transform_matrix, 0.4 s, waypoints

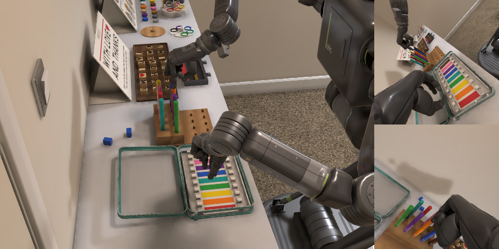R 529 -76 179, 26 1 -97, 97 5 26, 0, tips 21 44 80, 17 47 124, 6 44 75, -10 40 67, -22 39 60. L 463 264 134, 17 1 -98, -4 100 0, 20, tips 15 -29 125, 24 -64 125, 6 -64 125, -10 -41 66, -21 -39 60. Base. Camera 573 1014 851, -6 -79 -61, -100 8 -1
right matrix: -0.050 0.965 0.257 0.529 0.999 0.048 0.013 -0.076 0.000 0.258 -0.966 0.179; gripper: 0.000; thumb: 0.021 0.044 0.080; index: 0.017 0.047 0.124; middle: 0.006 0.044 0.075; ring: -0.010 0.040 0.067; little: -0.022 0.039 0.060
left matrix: -0.984 -0.044 0.175 0.463 -0.044 0.999 0.009 0.264 -0.175 0.001 -0.985 0.134; gripper: 0.020; thumb: 0.015 -0.029 0.125; index: 0.024 -0.064 0.125; middle: 0.006 -0.064 0.125; ring: -0.010 -0.041 0.066; little: -0.021 -0.039 0.060
base: 0.000 0.000 0.000

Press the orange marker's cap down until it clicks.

right matrix: -0.050 0.965 0.257 0.529 0.999 0.048 0.015 -0.076 0.002 0.258 -0.966 0.154; thumb: 0.021 0.045 0.080; index: 0.017 0.048 0.125; middle: 0.006 0.044 0.074
left matrix: -0.984 -0.044 0.174 0.462 -0.043 0.999 0.010 0.264 -0.174 0.003 -0.985 0.134; gripper: 0.019; middle: 0.006 -0.063 0.125; ring: -0.010 -0.040 0.066; little: -0.021 -0.039 0.059
